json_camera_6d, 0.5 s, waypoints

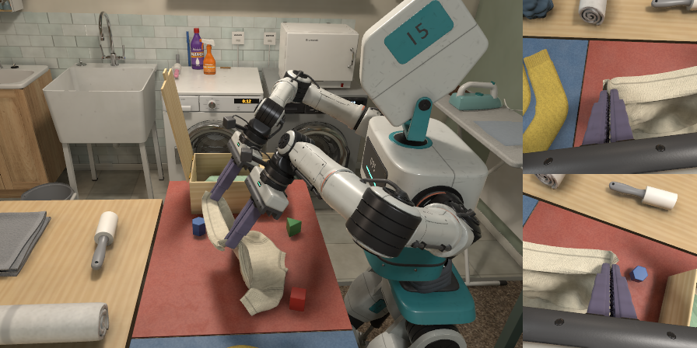R -121 54 1075, -54 79 28, -28 -49 83, 3. L -67 150 915, -54 79 28, -28 -49 83, 4. Base. Camera 773, 3 -87 -50
{"right": {"position": [-0.121, 0.054, 1.075], "rotation": [-0.791, -0.371, -0.487, -0.281, -0.486, 0.827], "gripper": 0.003}, "left": {"position": [-0.067, 0.150, 0.915], "rotation": [-0.792, -0.366, -0.488, -0.282, -0.489, 0.825], "gripper": 0.004}, "base": [0.000, 0.000, 0.000]}

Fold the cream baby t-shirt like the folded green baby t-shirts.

{"right": {"position": [-0.133, 0.065, 1.076], "rotation": [-0.790, -0.372, -0.488, -0.282, -0.486, 0.827], "gripper": 0.000}, "left": {"position": [-0.080, 0.160, 0.916], "rotation": [-0.790, -0.370, -0.489, -0.282, -0.489, 0.825], "gripper": 0.000}, "base": [0.000, 0.000, 0.000]}
